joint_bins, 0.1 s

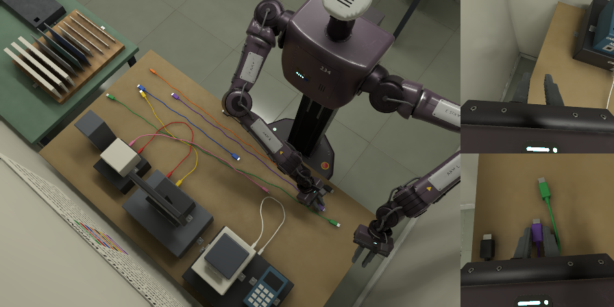R joints 67 -10 -118 72 -21 -8 -103, 335 280 16, 0 64 -77, 100 0 0, 17. L joints 38 106 -58 120 -32 -20 -63, 469 479 221, 63 16 -76, 25 -97 0, 23. Torso joints 845. Base. Camera 807 233 1475, -27 -24 -93, -64 77 -1

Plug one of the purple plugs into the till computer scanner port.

131 130 130 132 126 125 131 0 128 128 128 128 128 128 128 53 128 128 128 128
